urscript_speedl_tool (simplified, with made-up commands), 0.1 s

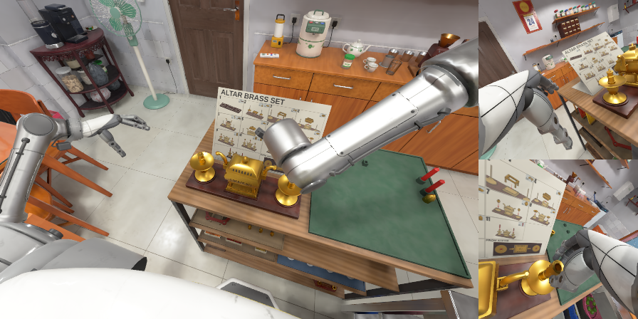R 177 475 336, 0 100 0, 84 0 54, 32, tips 15 26 134, 26 74 136, 6 73 135, -11 46 62. L -372 476 473, 44 89 12, -55 38 -75, 104, tips 9 10 133, 25 -112 135, 6 -113 135, -11 -113 131. Base. Camera 653, 0 78 63, 100 0 0

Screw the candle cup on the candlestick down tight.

right: speedl(in_tool([0.002, 0.001, 0.004, -0.01, -0.01, -1.06]), a=5)
right: rq_move(177)
right: set_thumb([0.000, 0.000, 0.000])
right: set_index([0.000, 0.000, 0.000])
right: set_middle([0.000, 0.000, 0.000])
right: set_ring([0.000, -0.006, 0.020])
left: speedl(in_tool([-0.003, 0.001, 0.000, 0.00, 0.00, 0.00]), a=5)
left: rq_move(0)
left: set_thumb([0.000, 0.000, 0.000])
left: set_index([0.000, 0.000, 0.000])
left: set_middle([0.000, 0.000, 0.000])
left: set_ring([0.000, 0.000, 0.000])
set_base([0.000, 0.000, 0.00])
